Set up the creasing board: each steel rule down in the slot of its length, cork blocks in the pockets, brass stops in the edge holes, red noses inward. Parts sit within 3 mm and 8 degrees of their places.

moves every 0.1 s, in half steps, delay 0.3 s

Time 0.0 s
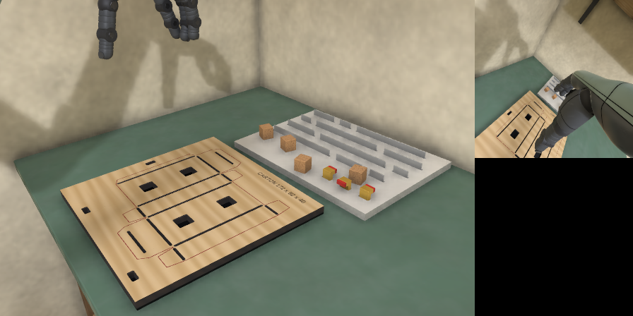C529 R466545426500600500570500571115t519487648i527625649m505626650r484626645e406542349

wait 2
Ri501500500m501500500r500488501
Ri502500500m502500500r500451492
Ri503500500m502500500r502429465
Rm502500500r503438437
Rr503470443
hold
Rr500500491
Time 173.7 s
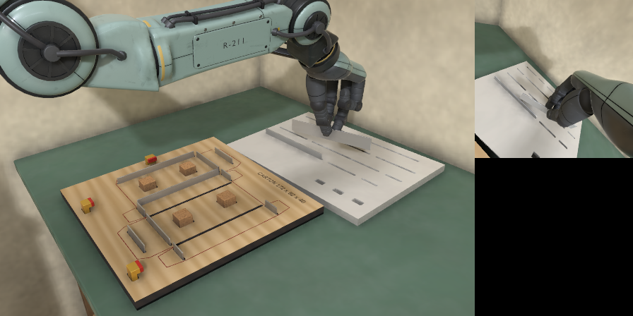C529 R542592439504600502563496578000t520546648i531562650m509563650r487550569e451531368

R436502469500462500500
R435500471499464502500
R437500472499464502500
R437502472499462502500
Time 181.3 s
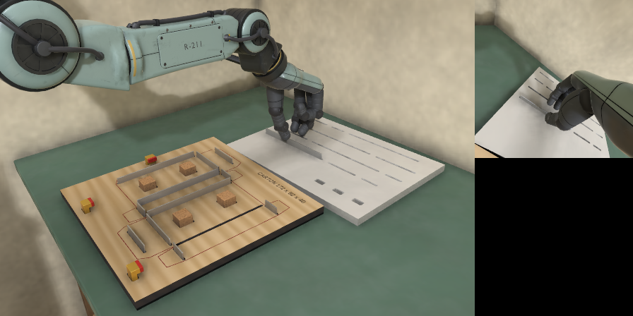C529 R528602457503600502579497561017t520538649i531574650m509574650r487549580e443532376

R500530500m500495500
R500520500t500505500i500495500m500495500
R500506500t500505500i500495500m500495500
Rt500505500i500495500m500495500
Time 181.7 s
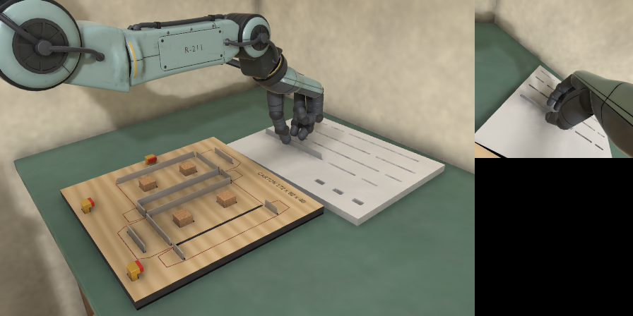C529 R528605457503600502579497561011t520541649i531571650m508571650r487549580e443532376

Rt500505500i500494500m500495500
Rt500502500i499499500m500499500
Rt500505498i499498499m500499499r500500499
Rt500509496i499497498m500498498r500500496
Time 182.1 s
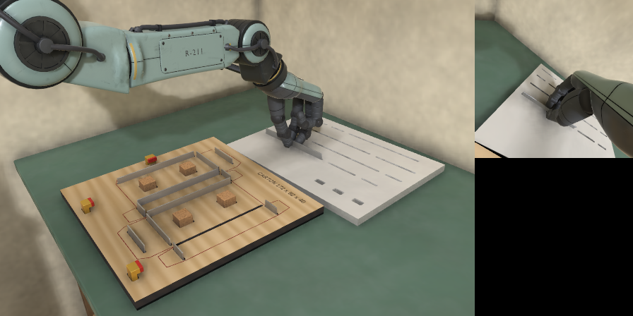C529 R528606457503600502579497561001t520545649i531565650m508565650r487549580e444531376

Rt501511496i499495498m500496498
Rr500500496
Rr500500497
R500496500t501512496i499494497m499495497r500500497
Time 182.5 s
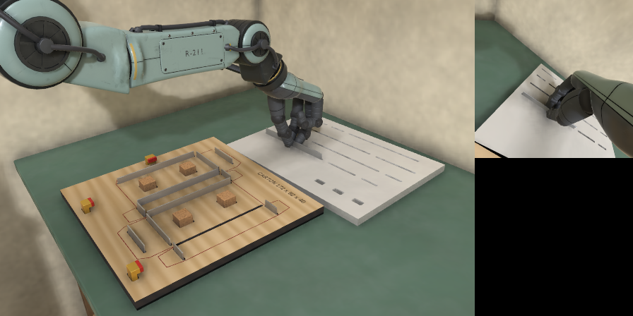C529 R528607457503600502579497561000t520547648i531564650m508565649r487549577e444531376

R500478500t501515495i498492497m499493497r500500497
R499458497500504500500r500501497
R495446489500512500500r500501497
R487444479500522500500r500501497
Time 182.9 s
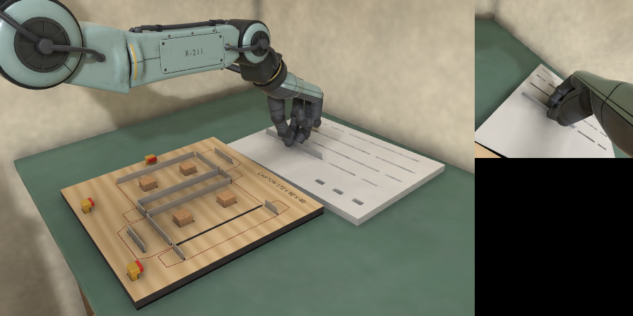C529 R528606457503600502579497561000t520548648i531564650m508564649r487549573e444531376

R477456466498530499500m499493496r500501497
R471474454498536499500
R469488446498538499500
R469496446497538501500r500502499
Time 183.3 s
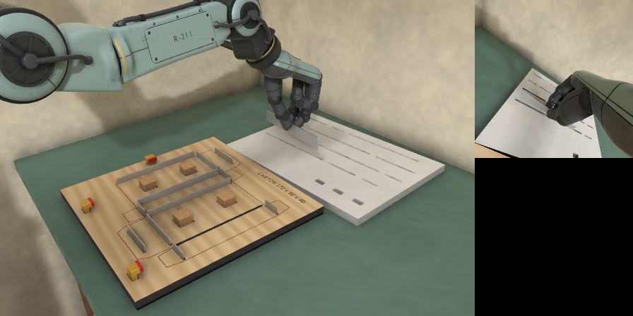C529 R526595453503600502586496551000t520548648i530564650m508564650r487550570e440534374

R469500446497538501500
R468500444497538501500
R468500444497538501500
R468500444497540501500
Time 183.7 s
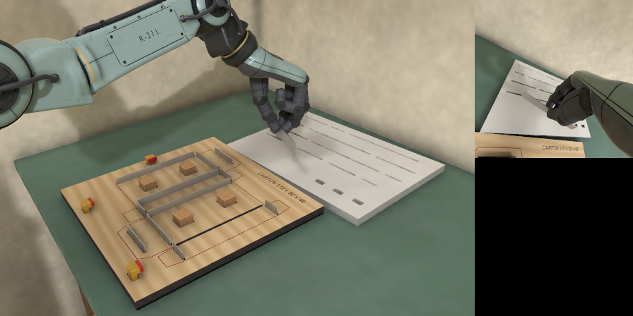C529 R519592441504600500597496525000t519548648i530564650m508564649r487551568e431539367

R468502444496540499500
R468502444496538499500
R469500446497538501500
R468500444497538501500
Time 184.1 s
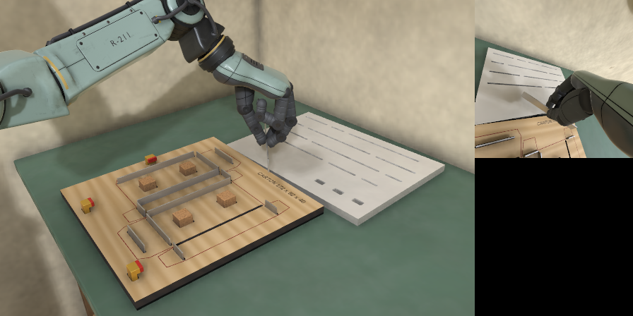C529 R512592429504600498600496495000t519548648i530564650m508564649r487552567e424543362

R469500446497538501500
R468502444496538502500
R468500444496538502500
R469502443496540502500
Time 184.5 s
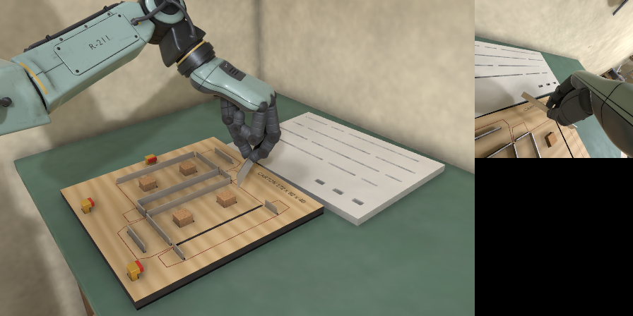C529 R505592416504600496594495467000t519548648i530564650m508564649r487552567e419544358

R469504443497540501500
R469506446497538501500
R470516448496538502500
R475528454498536503500
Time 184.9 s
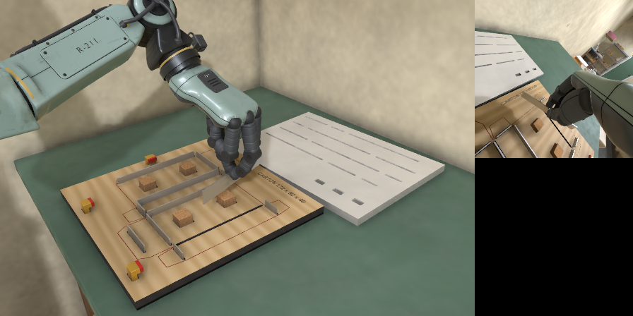C529 R498592403502600494580495441000t519548648i530564650m508564649r487552567e416545355

R485536473499526502500
R495536489497514501500
R499522497
hold
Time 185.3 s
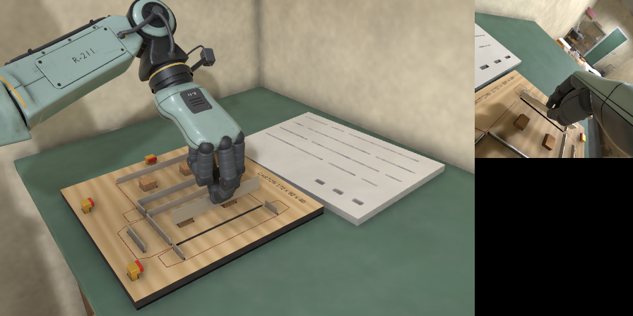C529 R492597393500600493562495421000t519548648i530564650m508564649r487552567e415546353

hold
R498500499
R501506498502500501500
R505512496
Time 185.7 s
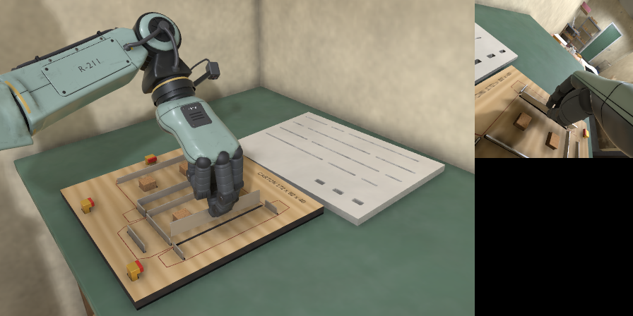C529 R492601392499600492558494419000t519548648i530564650m508564649r487552567e415546353

R503512495
R502510497
R503508499
R504506505
